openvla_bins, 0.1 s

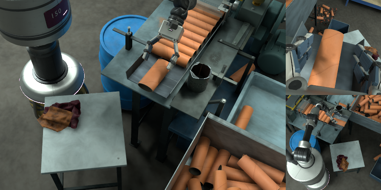R 58 -131 1299, -41 91 4, -89 -41 23, 92. Camera 1870, 4 -57 -82

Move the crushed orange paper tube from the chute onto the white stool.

124 138 131 128 128 128 193
